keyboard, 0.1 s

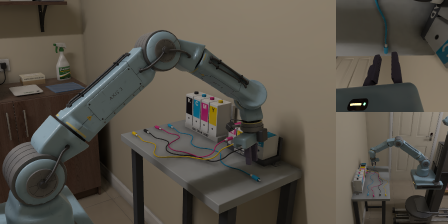R 267 464 939, 12 99 -10, 67 -1 74, 24. Camera 525, 0 32 95, 100 0 0

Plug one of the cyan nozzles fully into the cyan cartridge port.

> d1 f4 s4 e4
